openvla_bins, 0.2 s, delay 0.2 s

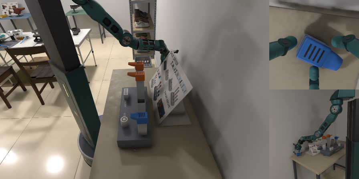R 288 -170 1233, 34 80 49, -38 59 -71, 64, tips 0 -40 152, 35 20 152, -35 20 152. Base. Camera 689, -6 -78 -62

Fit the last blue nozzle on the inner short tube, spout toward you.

128 129 128 128 128 128 88 128 130 128 126 127 128 130 127 128 128 128 128
